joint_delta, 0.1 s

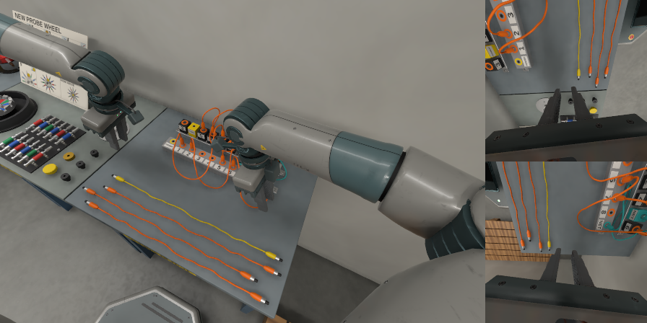R joints 104 36 -107 115 -90 93 -8, 546 -230 169, 3 -29 -96, 99 -8 6, 27. L joints 104 39 -108 119 -90 93 -7, 526 244 169, 3 29 -96, -100 -7 -5, 27. Torso joints 719. Base. Camera 263 -250 682, 58 20 -79, 42 -90 8

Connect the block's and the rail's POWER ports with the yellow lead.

R489483443549470562545500 L483447451523477558557500 B500500500
